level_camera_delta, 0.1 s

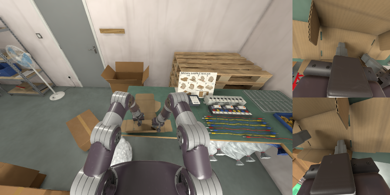R 67 811 444, -32 94 8, 95 32 2, 0. L -51 801 486, 16 98 10, 99 -16 2, 0. Base. Camera 841, 0 70 71, 100 0 0

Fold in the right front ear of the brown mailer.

R480502519499501488500 L485458483500500498500 B500500500
